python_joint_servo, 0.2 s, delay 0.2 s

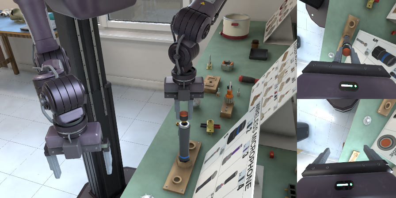R joints -5 -7 23 113 -16 -105 32, 392 -320 1010, 0 1 -100, 64 77 0, 110. L joints 75 18 -105 93 -72 -16 116, 400 30 990, 0 1 -100, 75 66 0, 25. Torso joints 945. Base. Camera 867 -514 1491, -64 56 -52, 68 73 -6
right.servo_j([-0.094, -0.125, 0.395, 1.966, -0.282, -1.840, 0.566])
right.gripper.move(0.110)
left.servo_j([1.305, 0.307, -1.824, 1.629, -1.255, -0.275, 2.030])
left.gripper.move(0.025)
torso.move(0.945)
base.move(0.000, 0.000, 0.000)

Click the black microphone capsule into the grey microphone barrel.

right.servo_j([-0.094, -0.126, 0.396, 1.965, -0.282, -1.840, 0.565])
left.servo_j([1.302, 0.293, -1.822, 1.611, -1.252, -0.275, 2.024])
left.gripper.move(0.015)
